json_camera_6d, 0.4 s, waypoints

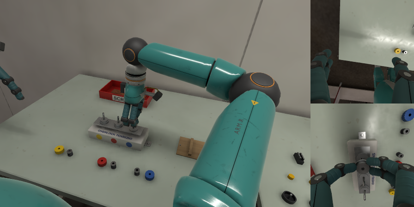R -69 57 617, -8 83 56, -27 52 -81, 20, tips 0 -20 130, 12 16 130, -12 20 131. L -474 -34 548, -6 84 55, 99 14 -9, 126, tips 0 75 145, 12 -74 147, -12 -74 147. Base. Camera 482, 6 -83 -55
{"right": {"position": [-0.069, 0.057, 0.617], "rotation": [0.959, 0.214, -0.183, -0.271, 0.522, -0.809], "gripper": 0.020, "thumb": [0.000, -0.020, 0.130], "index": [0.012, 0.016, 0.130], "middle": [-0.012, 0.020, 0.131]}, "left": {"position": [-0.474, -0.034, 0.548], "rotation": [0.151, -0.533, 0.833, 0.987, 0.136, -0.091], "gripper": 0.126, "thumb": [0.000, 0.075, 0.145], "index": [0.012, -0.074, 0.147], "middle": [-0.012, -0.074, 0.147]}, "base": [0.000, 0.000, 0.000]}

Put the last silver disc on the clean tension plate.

{"right": {"position": [-0.069, 0.065, 0.623], "rotation": [0.959, 0.214, -0.183, -0.271, 0.522, -0.809], "gripper": 0.006, "thumb": [0.000, -0.011, 0.125], "index": [0.012, 0.011, 0.128], "middle": [-0.012, 0.011, 0.127]}, "left": {"position": [-0.474, -0.034, 0.548], "rotation": [0.151, -0.533, 0.833, 0.987, 0.136, -0.091], "gripper": 0.126, "thumb": [0.000, 0.075, 0.145], "index": [0.012, -0.074, 0.147], "middle": [-0.012, -0.074, 0.147]}, "base": [0.000, 0.000, 0.000]}
